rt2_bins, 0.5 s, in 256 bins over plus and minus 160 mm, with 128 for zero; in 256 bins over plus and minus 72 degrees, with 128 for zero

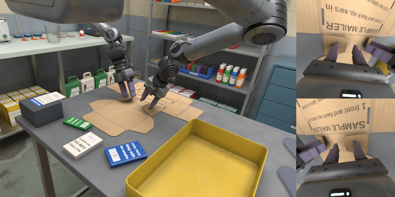R 334 -46 37, -1 42 -91, 1 -91 -42, 44. L 332 65 37, 1 -42 -91, 1 -91 42, 44. Base. Camera -306 -511 451, 73 52 -45, 61 -79 7

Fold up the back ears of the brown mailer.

0 131 132 162 127 127 128 135 130 124 162 129 129 128 135 128 128 128
